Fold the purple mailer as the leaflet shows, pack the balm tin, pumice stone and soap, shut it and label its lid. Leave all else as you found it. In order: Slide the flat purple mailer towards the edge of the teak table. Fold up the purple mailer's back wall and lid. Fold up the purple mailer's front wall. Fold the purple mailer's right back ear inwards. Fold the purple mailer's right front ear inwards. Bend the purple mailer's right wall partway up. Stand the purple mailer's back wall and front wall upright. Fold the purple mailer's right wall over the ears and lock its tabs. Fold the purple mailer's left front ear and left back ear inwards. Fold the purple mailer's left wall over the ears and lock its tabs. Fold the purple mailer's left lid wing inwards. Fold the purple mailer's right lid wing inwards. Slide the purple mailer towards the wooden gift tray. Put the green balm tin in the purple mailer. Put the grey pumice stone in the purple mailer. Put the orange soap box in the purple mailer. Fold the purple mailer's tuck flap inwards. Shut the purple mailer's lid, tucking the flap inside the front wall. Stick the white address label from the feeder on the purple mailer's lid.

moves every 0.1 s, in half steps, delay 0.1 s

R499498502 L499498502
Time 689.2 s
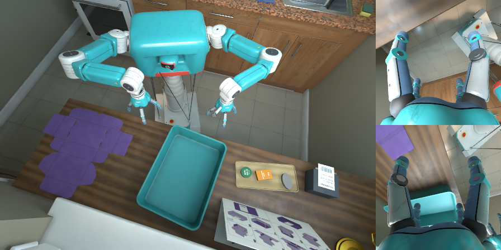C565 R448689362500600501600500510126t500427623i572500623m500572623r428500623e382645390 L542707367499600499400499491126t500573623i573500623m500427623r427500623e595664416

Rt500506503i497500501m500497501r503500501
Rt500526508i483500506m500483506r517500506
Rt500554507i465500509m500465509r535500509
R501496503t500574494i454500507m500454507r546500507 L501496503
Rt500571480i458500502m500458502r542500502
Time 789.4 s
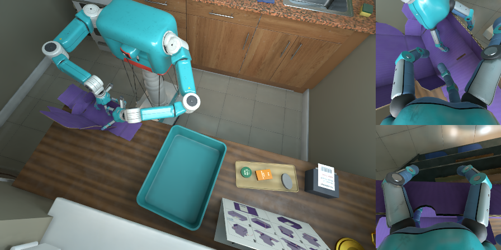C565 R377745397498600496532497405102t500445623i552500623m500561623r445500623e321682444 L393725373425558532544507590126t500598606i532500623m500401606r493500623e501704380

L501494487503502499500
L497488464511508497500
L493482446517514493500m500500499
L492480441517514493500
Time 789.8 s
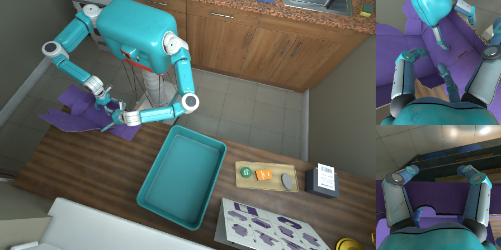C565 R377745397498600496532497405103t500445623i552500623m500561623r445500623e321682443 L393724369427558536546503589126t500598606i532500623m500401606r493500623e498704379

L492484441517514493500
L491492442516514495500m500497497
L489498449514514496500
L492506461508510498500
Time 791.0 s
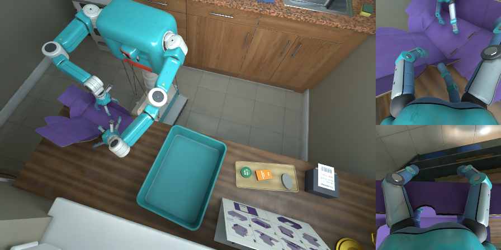C565 R377745397498600496532497405103t500445623i552500623m500561623r445500623e321682443 L390723348439552560562483577126t500598606i532500623m500401606r493500623e459691378

hold
hold
hold
L502496501
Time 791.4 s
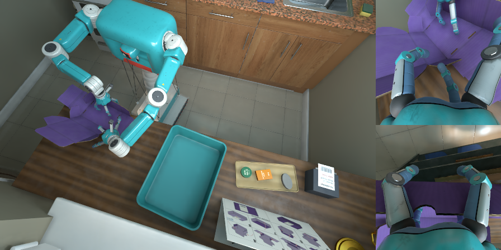C565 R377745397498600496532497405103t500445623i552500623m500561623r445500623e321682443 L389723348439552560562483577126t500598606i532500623m500401606r493500623e459691378

hold
hold
hold
R501504503 L502498501
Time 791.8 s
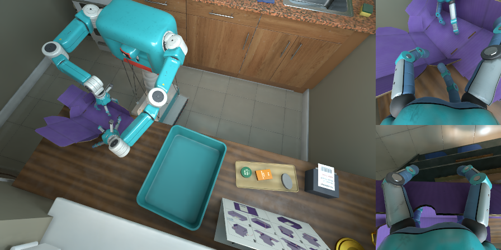C565 R377745396498600496532497405103t500445623i552500623m500561623r445500623e321682443 L389723348439552560562483577126t500598606i532500623m500401606r493500623e459691378

R501508503
R501512503
hold
R498514504
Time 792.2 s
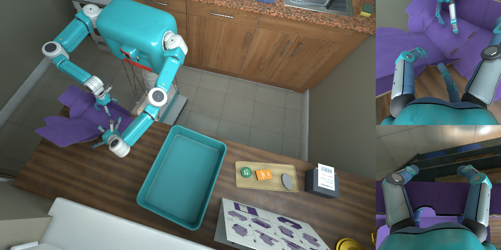C565 R377745396498600496532497405102t500445623i552500623m500561623r445500622e321683443 L390723348439552560562484577126t500598606i532500623m500401606r493500623e459691378

hold
hold
L481498510
L463498521502502501500
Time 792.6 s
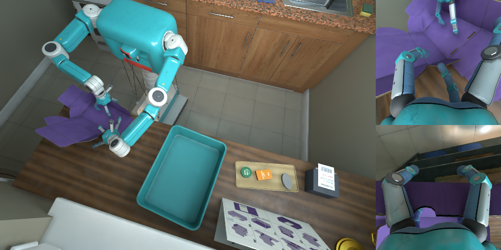C565 R377745396498600495532496405103t500445623i552500623m500561623r445500622e321683443 L390723348439552560562484577126t500598606i532500623m500401606r493500623e459691378

L458496527
L463494525
L468492526
L471490528
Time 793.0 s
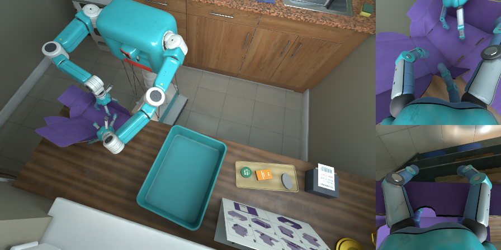C565 R377745396498600495532496406103t500445623i552500623m500561623r445500622e321683443 L381722354439551561562483576126t500598606i532500623m500401606r493500623e457693380

L485488531497500501500
L500486534495498504500e562522486
L510488540493496505500
L514492544491496504500m500501500
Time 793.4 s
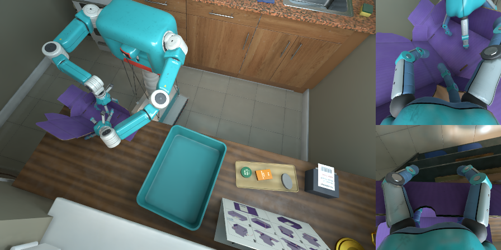C565 R377745396498600495532496405103t500445623i552500623m500561623r445500622e321683443 L379720359438552559562485577126t500598606i532500623m500401605r493500623e464696378

L517498548488494505500
L518506551485490506500
L515512552484488505500m500498498
L512516550482486504500
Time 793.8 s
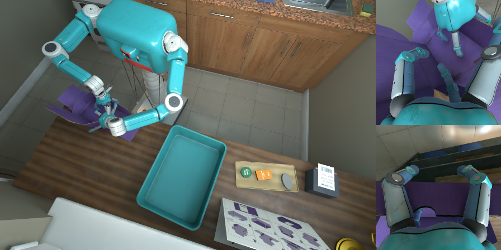C565 R377745396498600495532496405103t500445623i552500623m500561623r445500622e321683443 L382721369433554550557495582126t500598606i532500623m500403608r493500623e481702377

L510516544485488503500
L508514536487492502500m500500499
L504508523
hold
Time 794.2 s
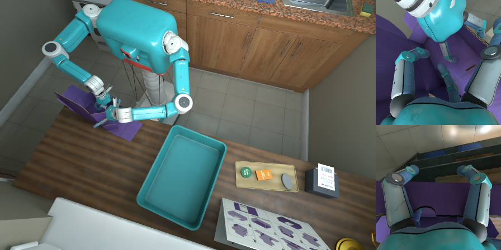C565 R377745396498600495532496405103t500445623i552500623m500561623r445500622e321683443 L385724378427558536548507587126t500598606i532500623m500399604r493500623e493705378

Lm500501501
hold
L498502504500502500500
L496508500493502501500
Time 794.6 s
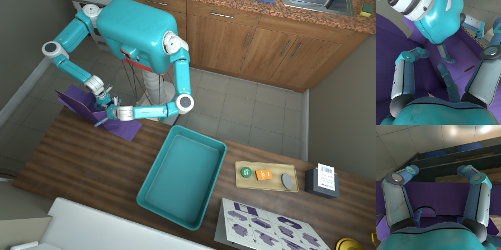C565 R377745396498600495532496405103t500445623i552500623m500561623r445500622e321683443 L385724378426558535548507587126t500598606i532500623m500399604r493500623e493705378

L496516495488500500500
L498522492489498496500
R499514502 L500524488492498493500
L502520488497500494500
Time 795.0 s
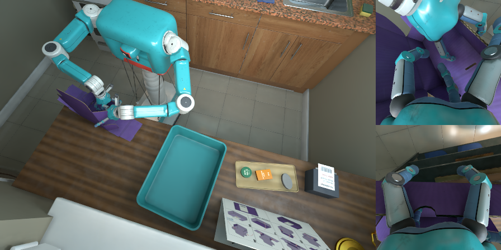C565 R377745396498600495532496405103t500445623i552500623m500561623r445500622e321683443 L385727377426560530547514587126t500598606i532500623m500400605r493500623e494705379

L504516489
L502508492499500497500
hold
Rt500496500i506500500r496500501
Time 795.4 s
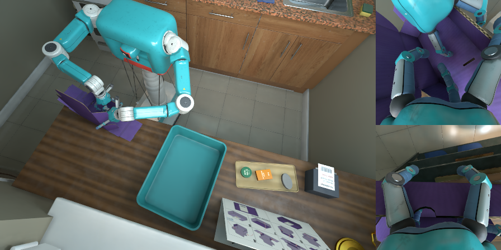C565 R377745396498600495532496405103t500445623i552500623m500561623r445500622e321683443 L385730375428563529547514587126t500598605i532500623m500401606r493500623e493705379

Lt500501500
Lt500498502r491500500
Lt500486511m500501501
Rt500498500i502500500m500498500r495500501 Lt500474518r489500501
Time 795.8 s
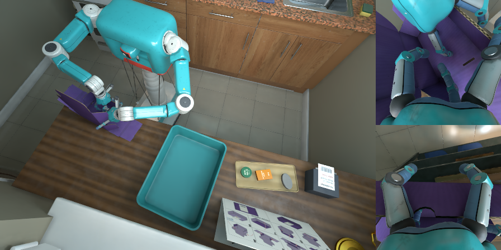C565 R377745396498600495532496405106t500442623i557500623m500561623r445500622e321683443 L385730375428563529547513587126t500599605i532500623m500402606r492500623e493705379

Rr494500501 Lt500476516r479500506
Rr493500501 Lt500468515r479500505
Rm500498501r492500501 Lt500465511r479500504
Rr493500500 Lt500464508r478500501
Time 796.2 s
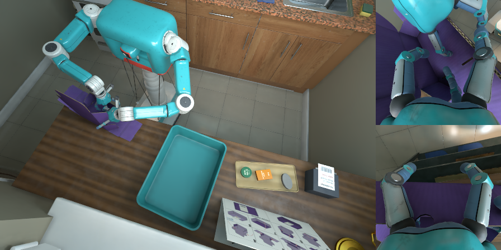C565 R378745396497600495532496405108t500440623i559500623m500561622r443500623e322682443 L386730375428563530547513587126t500578621i532500623m500403608r473500627e493705378

Rm500496501 Lt500470504r478500500
R499514506 Lt500481500r478500498
R501514507m500493502 Lt500494498r478500497
R502514505m500492502r503500501
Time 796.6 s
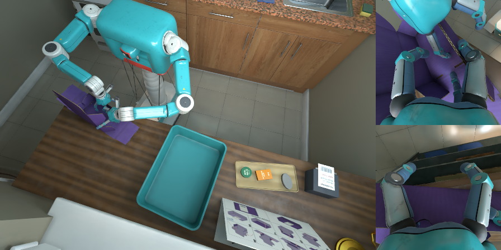C565 R377745396498600494532496405111t500440623i559500623m500564622r434500622e321683443 L386730375428563530548513587126t500553627i532500623m500403608r446500628e493705379

Rm500491502r505500501
R500516504m500490503r506500502 Lt500498496r479500492
Rr507500502 Lt500503495
Rm500489503r509500502 Lt500506498r492500495
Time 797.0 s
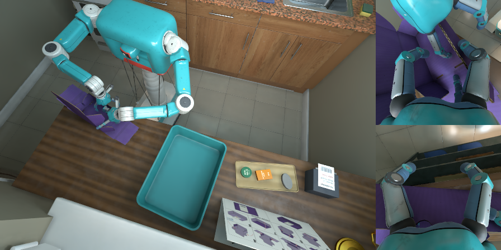C565 R377746396498600494532495405111t500440623i559500623m500564622r434500622e321683443 L385730375428563529547513587126t500555625i532500623m500403608r439500627e493705379

Rm500488503r510500502 Lt500507502r492500495
Rm500487503r511500502 Lt500494505
Rr512500502 Lt500485506r494500495
Rm500486502r512500502 Lt500484505r498500497
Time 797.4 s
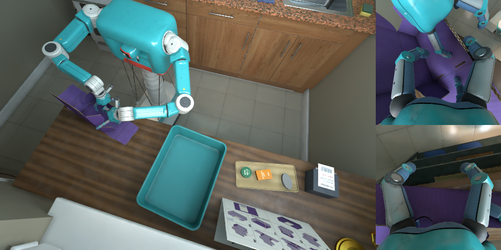C565 R377745396498600494532495405110t500440623i559500623m500563623r436500622e321683443 L385730375428563529547514587126t500561625i532500623m500403608r436500624e493705379

Rm500486502r512500502 Lt500486504r500500498
Rm500485502r512500502 Lt500494503
Rm500485502
Rm500484502r511500502
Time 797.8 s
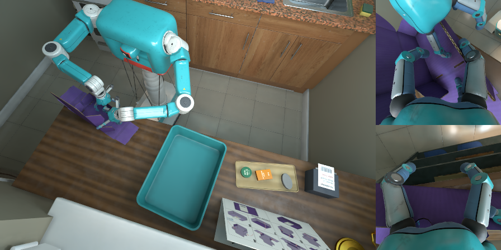C565 R377745396498600494532495405109t500440623i559500623m500562623r439500622e321683443 L386730375428563529547513587126t500557628i532500623m500403607r436500621e493705379

R500516509
Rm500484502
Rm500484502r510500503
Rm500483502
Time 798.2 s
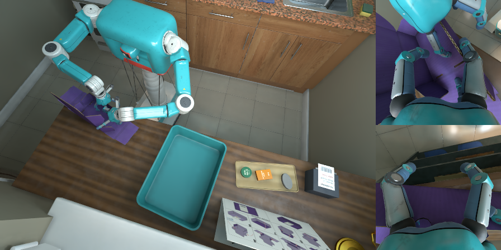C565 R377745396497600494532495405109t500440623i559500623m500562623r441500623e321683443 L386730375428563529547513587126t500558628i532500623m500403607r436500621e493705379

Rr509500503 L496498495
L491498491
L489498487
Rr508500501 L486496483500504500500
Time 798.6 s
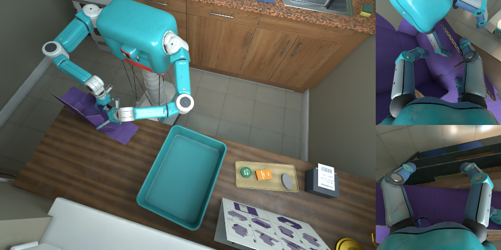C565 R377745396497600494532495405106t500440623i559500623m500559623r441500624e322682443 L385730375428563529547513587126t500559628i532500623m500403607r436500621e493705379

R499516506 L485496485500510500500
L483494486500516500500t500523490
L483492489500518500500t500531484m500501501
Lt500529483
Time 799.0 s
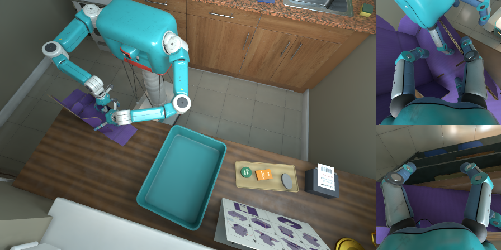C565 R377745396497600494532495405106t500440623i559500623m500559623r441500624e321682443 L383730372431563534553512584126t500564627i532500623m500402607r436500621e488705378

Rr508500501 Lt500520484m500502502
Rm500487501 Lt500506495m500503503
Lt500486509m500504504
Rr507500501
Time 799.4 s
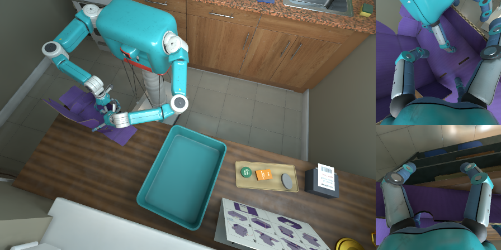C565 R377745396498600494532495405106t500440623i559500623m500559623r441500623e321682443 L383730371432563537556512582126t500596608i532500623m500402607r436500621e486705378

Lt500480514m500501501
Lt500484510
Lt500486509
Rm500488501 Lt500482508
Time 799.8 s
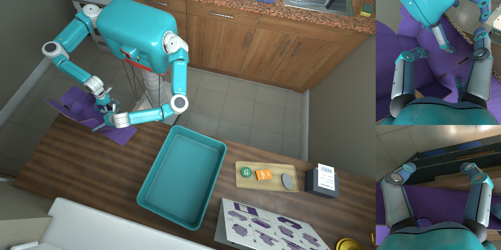C565 R377745396497600494532495405106t500440623i559500623m500559623r441500623e321683443 L383730371432563537556511582126t500577622i532500623m500402607r436500621e486704378

Lt500485506m500502502
Rm500488502 Lt500492503m500503503
Rm500489502
hold
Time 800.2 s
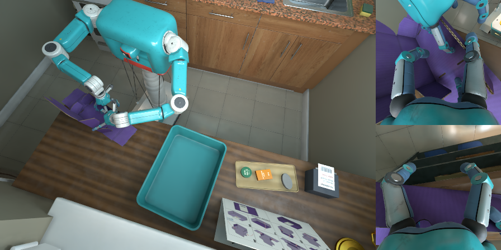C565 R377745396498600494531495405105t500440623i559500623m500558623r440500623e321683443 L383730372433563538557511582126t500570625i532500623m500402607r436500621e486704378

L493502501503502499500
Rm500490502 L494506499506502497500t500513492m500500499
L494506499t500519487
Lt500523483
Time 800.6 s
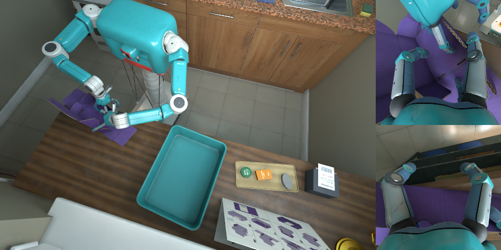C565 R377745396498600494531495405105t500440623i559500623m500558623r440500623e321683443 L383730371433563540557509582126t500574624i532500623m500402607r436500621e485705378

Rm500491502 Lt500514489m500501501
Lt500495503
Rr507500502 Lt500480514r500500499
Rm500492502 L496500503501502498500
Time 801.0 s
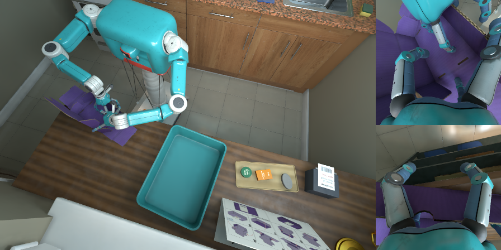C565 R377745396498600494532495405105t500440623i559500623m500558623r441500623e321683443 L382731371433563540557508582126t500594609i532500623m500403608r436500621e484705378

L495504502504502497500m500499500
L493508501505500496500
L497508505504500497500
R502516508m500493501r506500501 L500506509m500503503
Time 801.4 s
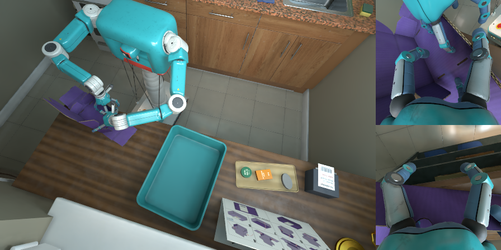C565 R377745396498600494532495405105t500440623i559500623m500558624r441500624e321683443 L382731371435563541557505582126t500579621i532500623m500401606r436500621e483704378

L503504511m500507506r499500499
L505504512t500498501m500507506r498500498
Rm500494501
Lm500507506
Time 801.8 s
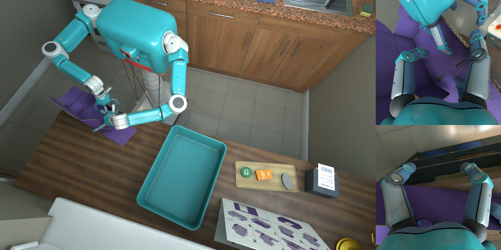C565 R377745396498600494532495405105t500440623i559500623m500558623r441500623e321683443 L383731373434563541557505582126t500576622i532500623m500401606r437500620e485705378

Lm500507507r499500499
Rr506500501 Lr499500499
R501508510t500506500i496500499m500492500r507500500 Lm500507506r499500498
R491482520t500513500i489500500m500488500r512500500 Lm500509508
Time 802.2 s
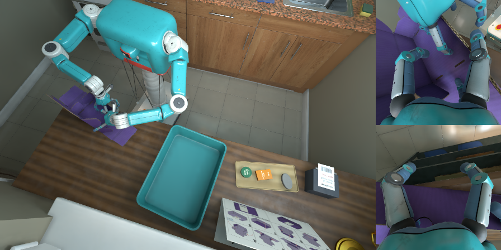C565 R377745396498600494532495405105t500440623i559500623m500558623r441500623e321682443 L383731372434563541556505582126t500576622i532500623m500401606r436500618e485705378

R480450528i489500500 Lm500511509
R473414524t500503500i493500500m500495500r505500500
R471402520502500496500t500514499i475500497m500477497r523500497
R461410517498504487500t500497500i498500500m500499500r502500500
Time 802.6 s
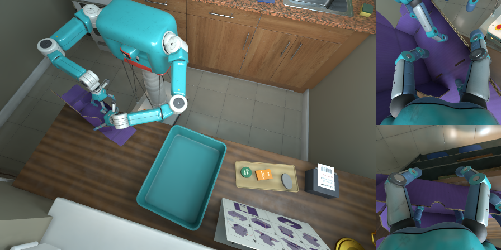C565 R372733400499600497532497405084t500451623i548500623m500548623r451500623e314675447 L383731373434563541557505582126t500576622i532500623m500409613r435500617e485705378

R450426516494508478500t500499500
R444448515490512472500t500501500i502500500m500502500r498500500 Lm500489491
R445466513488512468500t500501500i505500500m500505500r496500500e428504572 Lm500490492r500500499
R443474517485512469500r497500500 Lr501500499
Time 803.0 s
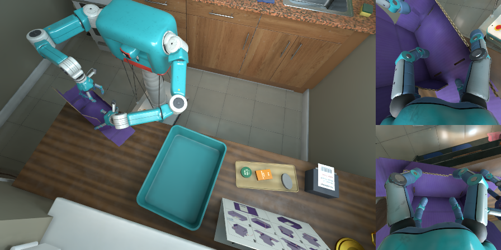C565 R363720403512599492526489404078t500453623i544500623m500544623r456500623e304673456 L383731373435563542557505582126t500576622i532500623m500412615r436500617e485705378

R440476522484510471500t500498500 Lm500492492r502500499
R429482534479506475500i502500500 Lm500494494
R420490545473502483500 Lm500495495
R420500554468496496500
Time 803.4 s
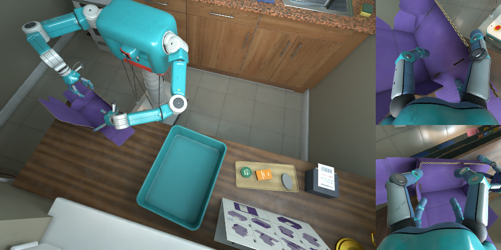C565 R348715408534591476514470406080t500454623i547500623m500547623r454500623e286676483 L383732373435563542557504582126t500576622i532500623m500399603r438500616e484705378

R427506558467490507500
R432510558465490513500
R432514558467490514500
R430518557468490512500
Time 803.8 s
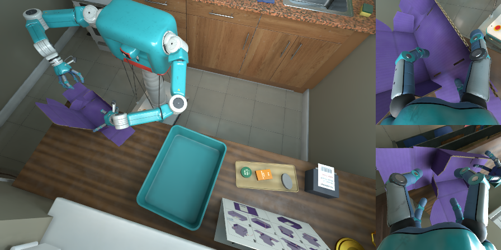C565 R334716419532585458520450416080t500453623i547500623m500547623r453500623e280675504 L383732373435563542557504582126t500576622i532500623m500397602r438500616e484705378

R436528554471490511500
R456548539479494509500
R476566519488496505500
R494568499
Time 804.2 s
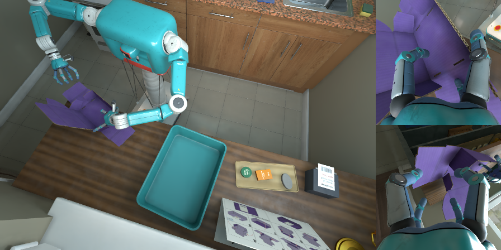C565 R321723429529577443530436429080t500453623i547500623m500547623r453500623e282670527 L383732373435563542557504582126t500576622i532500623m500397602r438500616e484705378

R509558484e491540475
R522536469e491544458
R527516463e493540455
R520506477
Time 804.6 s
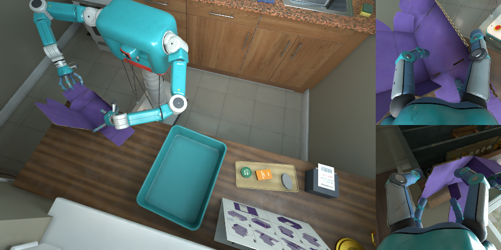C565 R323735425529576441531435431080t500453623i547500623m500547623r453500623e280680520 L383732373435563542557504582126t500576622i532500623m500397602r438500616e484705378

hold
hold
hold
R480486521497510501500t500505500i495500500m500495500r505500500
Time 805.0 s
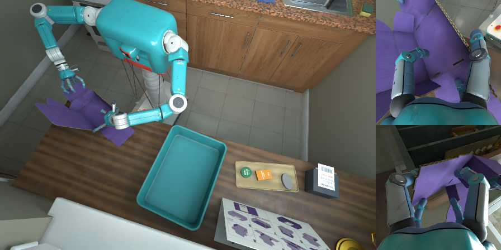C565 R324736423529576442531435431080t500453623i547500623m500547623r453500623e280681519 L383732373435563542557504582126t500576622i532500623m500397602r438500616e484705378

R458472539496518500500t500512500i488500500m500488500r512500500
R461452538495524497500t500512500i488500500m500488500r512500500
R479436522496526495500t500512500i488500500m500488500r512500500
R500420504501526494500t500512500i488500500m500488500r512500500 Lm500507508
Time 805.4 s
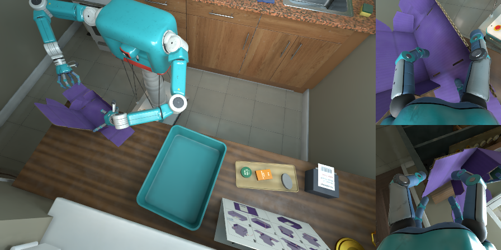C565 R317729429521574436520433429060t500464623i537500623m500537623r463500623e282669530 L383732373435563542557504582126t500576622i532500623m500397602r438500616e484705378

R519412490505524491500t500504499i495500499m500495499r506500499 Lm500511511
R545430477515518490500t500515495i478500492m500478492r522500492 Lm500511511
R565456469526510489500t500503500i495500500m500495500r505500500 Lm500512510
R573482467532502492500t500512496i483500494m500483494r517500494 Lm500507506
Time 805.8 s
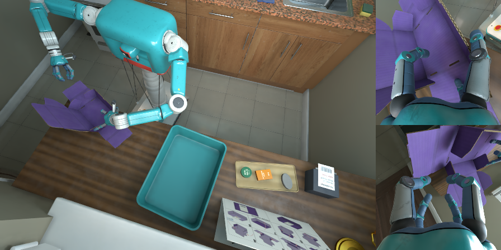C565 R322715427516576437506436424040t500473622i527500622m500527622r474500622e282668525 L383732373435563542557504582126t500576622i532500623m500405610r438500616e484705378

R575500471533496493500t500497502i505500503m500505503r495500503 Lm500502502
R576508473533494493500t500497502e510522378 Lm500495496
R577510472533494493500 Lm500488489e498498495
R580512466534496496500m500504502 Lm500488488
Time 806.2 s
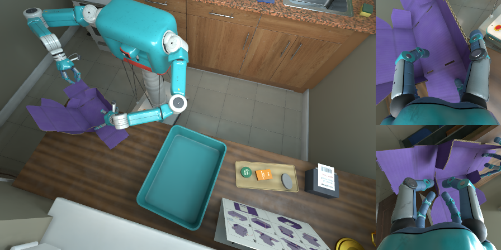C565 R338714421521588458504456410030t500478622i520500621m500521621r480500621e281676499 L383732373435563542557505582126t500575622i532500623m500409613r438500616e484705378

R585512462532498499500i502500501 Lm500495495
R588514457529498509500 Lm500499500r501500500
R585516453525500516500 Lm500501502
R553512470514500512500 Lm500502502
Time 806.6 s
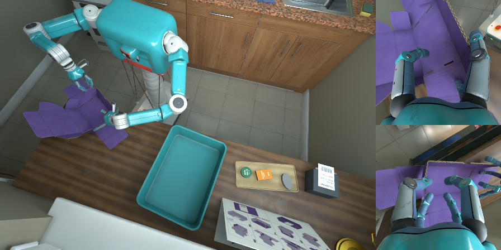C565 R358718411519597483507482402036t500476623i525500623m500525623r476500623e296677464 L383732373435563542557504582126t500575622i532500623m500402607r439500616e485705378

R518504492504500505500 Lm500501501
hold
Lm500501501
R502498501500500500500
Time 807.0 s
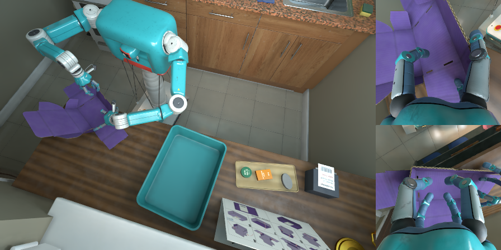C565 R362720409515598488507487401036t500476623i525500623m500525623r476500623e299677461 L383732373435563542557504582126t500575622i532500623m500403608r439500616e485705378

R509512496503500504500
R523532487507500508500
R531544481508500511500 Lm500499499
R531546481508500511500
